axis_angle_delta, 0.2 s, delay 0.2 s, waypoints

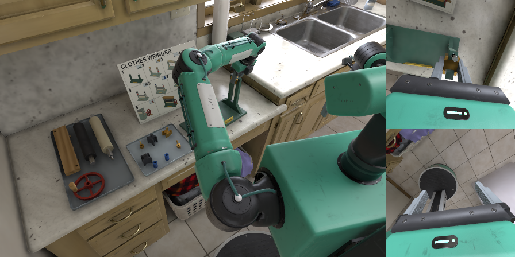R 364 -252 279, 0 0 -100, 0 -100 0, 110. L 733 -2 192, 26 15 -95, 47 -88 -1, 29. Base. Camera -146 378 856, 67 -13 -73, -20 -98 0

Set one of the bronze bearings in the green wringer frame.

right position: 0.1 0.0 0.0; rotation: -0.77 -0.64 0.04 0.1
left position: -0.1 -0.1 -1.6; rotation: 0.46 -0.89 0.00 17.3; gripper: 2.7
base: 0.0 0.0 0.0
